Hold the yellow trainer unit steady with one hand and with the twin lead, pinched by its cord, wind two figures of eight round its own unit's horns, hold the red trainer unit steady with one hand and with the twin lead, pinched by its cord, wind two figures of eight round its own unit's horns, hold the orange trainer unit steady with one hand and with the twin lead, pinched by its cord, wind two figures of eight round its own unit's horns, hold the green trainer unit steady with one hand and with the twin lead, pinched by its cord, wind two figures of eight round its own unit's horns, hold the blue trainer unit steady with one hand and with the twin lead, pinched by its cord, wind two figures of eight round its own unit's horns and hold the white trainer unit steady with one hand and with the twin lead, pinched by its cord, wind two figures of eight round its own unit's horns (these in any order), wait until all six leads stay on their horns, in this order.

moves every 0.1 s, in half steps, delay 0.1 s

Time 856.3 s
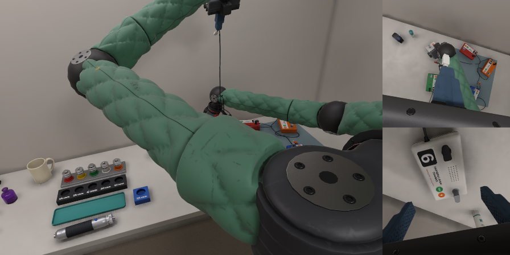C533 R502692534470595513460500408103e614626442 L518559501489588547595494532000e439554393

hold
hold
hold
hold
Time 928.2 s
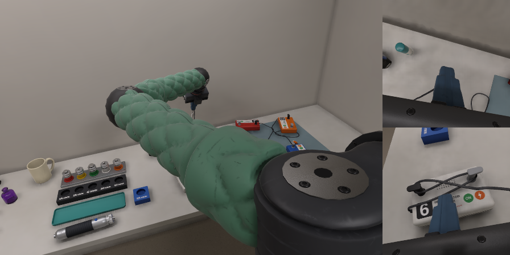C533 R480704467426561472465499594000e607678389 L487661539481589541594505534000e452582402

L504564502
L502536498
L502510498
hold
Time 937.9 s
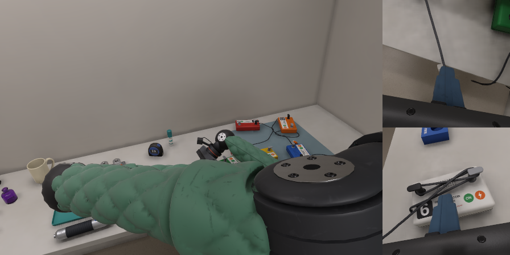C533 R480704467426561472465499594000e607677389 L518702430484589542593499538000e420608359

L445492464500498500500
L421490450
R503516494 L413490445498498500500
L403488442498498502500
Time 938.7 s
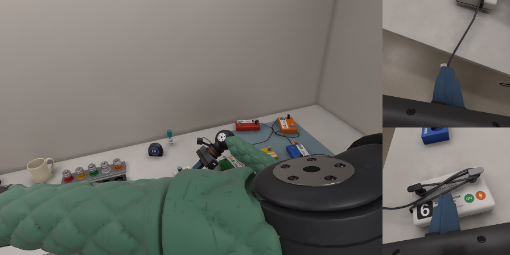C533 R480704467426561473465499594000e607677389 L487699415483590540592500540000e403596329

L391476507498496502500
R504516496 L396474512
L402466518
L428444539500498502500
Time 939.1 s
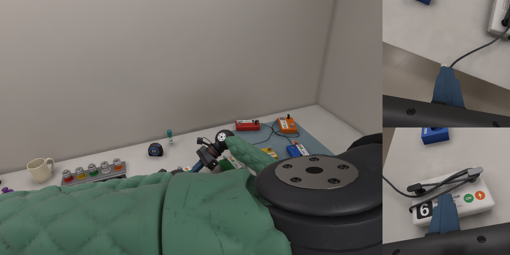C533 R480704467426561472465499594000e607677390 L464695416481590539591501542000e398587314

L456424558500496502500
L475416568e499468528
L479418566498498500500
L482428554498498502500
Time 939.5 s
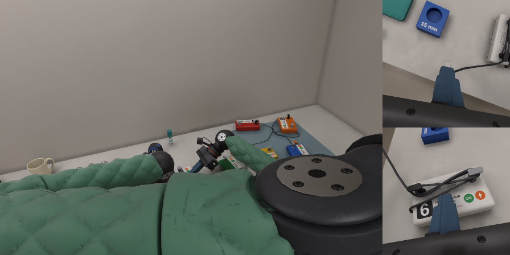C533 R480704467426561472465499594000e607677390 L453681427480590539590501544000e397580312

L486446541
L494468521
L499488506
R503516494
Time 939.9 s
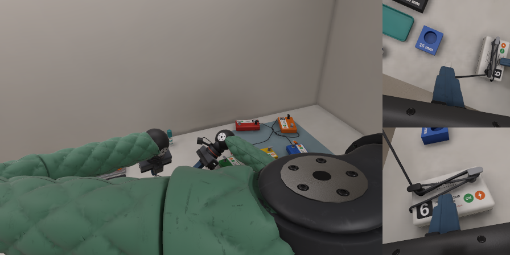C533 R480704467426561472465499594000e607678390 L450670436479590538590502544000e397576316

hold
hold
hold
R504516496
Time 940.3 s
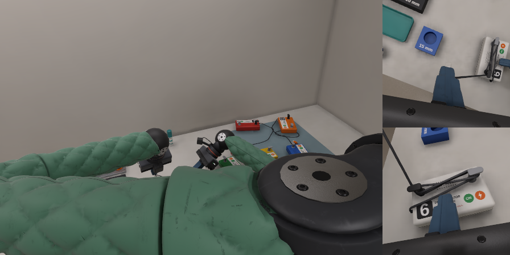C533 R480704467426561473465499594000e607678389 L450670436479590538590502544000e397576316

hold
L502496498
hold
hold
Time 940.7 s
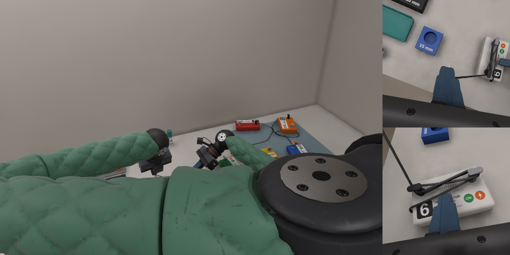C533 R480704467426561472465499594000e607678390 L450670436479590538590502544000e397576316

hold
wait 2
L516482522500498498500
L531466547502496496500
L543454569503496494500
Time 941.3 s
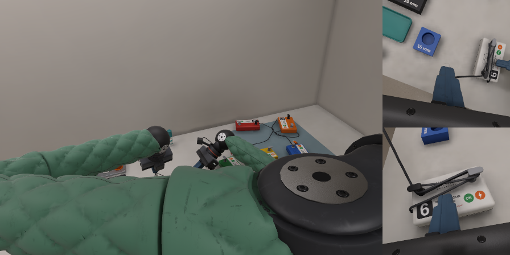C533 R480704467426561473465499594000e607678390 L452668439480590538589501545000e398576318

L546452579501496494500
L541466593501496492500e523494589
L530486600503496492500e529498593
L524502603503496494500
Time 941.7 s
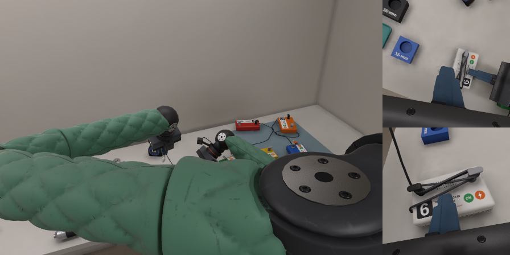C533 R480704467426561472465499594000e607677390 L459661454483591538588497548000e401575333

L524514599503496494500
R503516494 L528528595503496492500
L531544590503496492500
L527562575501494490500
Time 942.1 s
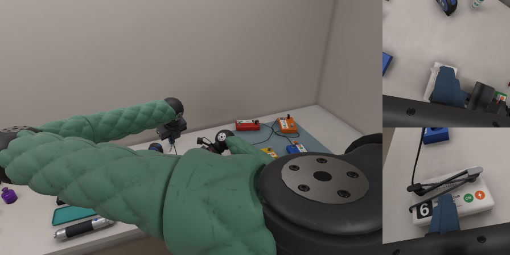C533 R480704467426561472465499594000e607678389 L465666478487591539586491550000e409577351

L520576562499490486500
L511588549498488482500e541554552
R506512497 L506590541498490482500
R522488502 L505578529499492486500
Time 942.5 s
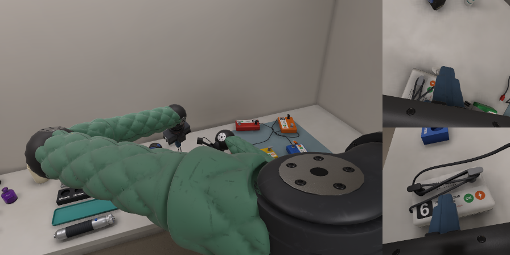C533 R480704467426561472465499594000e607678389 L469683491495593536581482557000e417587364

R539460510 L510562519499494490500
R553426517 L517540510
R564412521 L522522500
R576422524 L539512490502502502500
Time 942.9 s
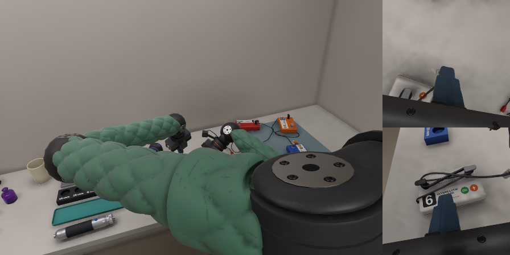C533 R487698470427563473465500594000e612679390 L470695496500594535577478560000e422595368

R586442529 L558504486504502502500
R593452534 L570502483504502502500e521512526
R593460536 L572504481504502502500
R587462533 L575506473504504502500
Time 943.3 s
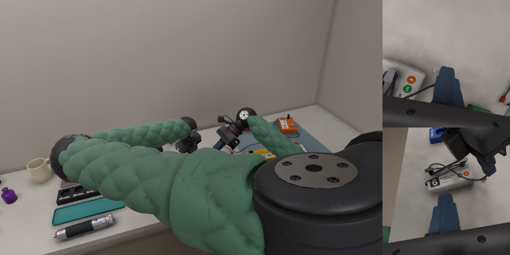C533 R504684476427563473465500594000e622679394 L481697493499593537578478558000e424597370

R581464530 L581514458504504502500
R568470523 L576518445506504505500
R554476518 L573524437506504505500
R541482512 L562522444
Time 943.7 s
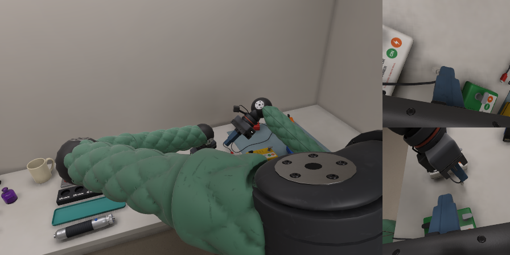C533 R521677482427563473465500594000e631679397 L496699485498592540580478555000e425600371

R531484509 L549518457502502502526
R519492506 L529508475
hold
hold
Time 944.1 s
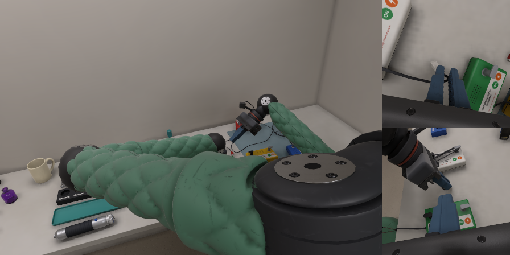C533 R528675485427563472465500594000e635678399 L506704476497591542581478554020e426604370

hold
R502496498
hold
hold
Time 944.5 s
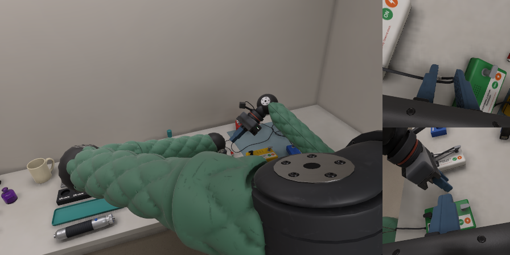C533 R527675485427563472465500594000e635678399 L506704476497591542581478554026e426604370

hold
hold
hold
L502498498
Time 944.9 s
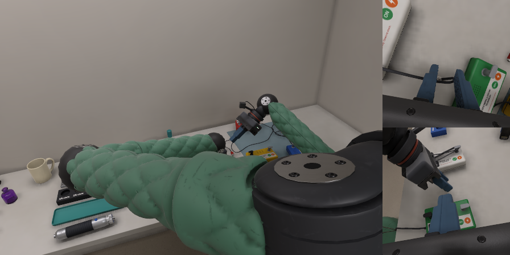C533 R528675485427563472465500594000e635678399 L506704476497591542581478554026e426604370

hold
L502488498500500500505
R504494498 L498450498
R506488499 L486416497500502502540e484452500
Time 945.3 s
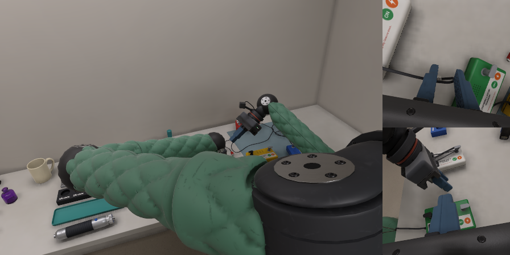C533 R527675485427563472465500594000e635678399 L506702476497591542581478554026e426604370

R508474499 L461414490497506508539
R512460499 L433438483495512514540
R514454501 L412470479492514517528
R516452504 L400496478492514521511
